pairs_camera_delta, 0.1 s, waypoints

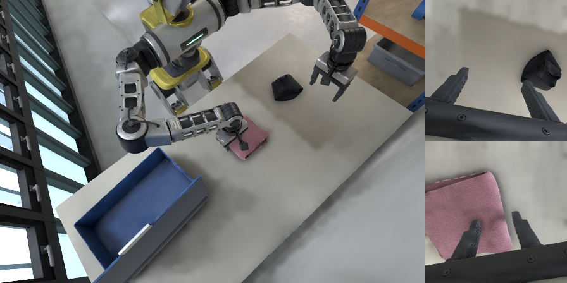R 78 6 925, 11 42 90, -77 61 -20, 50. L 380 -178 816, 10 42 90, -64 -67 38, 85. Base. Camera 883, -11 -42 -90

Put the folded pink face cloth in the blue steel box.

R: position x=+2 y=+5 z=+11 rotation rx=-0.1 ry=+0.7 rz=+0.8 | L: position x=+0 y=+0 z=+1 | base forward=+0 left=+0 turn_left=+0.0
